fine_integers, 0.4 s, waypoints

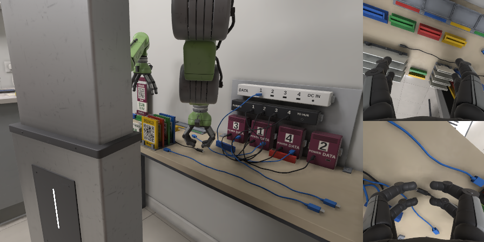R 386 -76 32, 2 0 -100, -31 95 0, 23, tips 18 -19 130, 18 20 131, -18 19 131, -18 -20 131. L 559 342 208, 2 1 -100, 1 -100 -1, 126, tips 18 74 147, 18 -74 147, -18 -74 147, -18 74 147. Base. Camera -404 -408 367, 85 45 -26, 47 -88 2
38615,-7573,3174,-4879,30855,-26,2296,1836,-1936,13038,1842,1959,13064,-1842,1937,13076,-1842,-1965,13096,55926,34218,20773,-31317,-201,-347,12610,1842,7400,14657,1842,-7407,14654,-1842,-7407,14654,-1842,7407,14654,0,0,0

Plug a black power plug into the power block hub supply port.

38566,-6290,3039,4105,31005,-85,2280,1837,-2006,13033,1842,2037,13080,-1842,1911,13063,-1842,-2018,13052,55946,34216,20760,-31321,-201,-357,12610,1842,7402,14656,1842,-7410,14652,-1842,-7410,14652,-1842,7410,14652,0,5,1
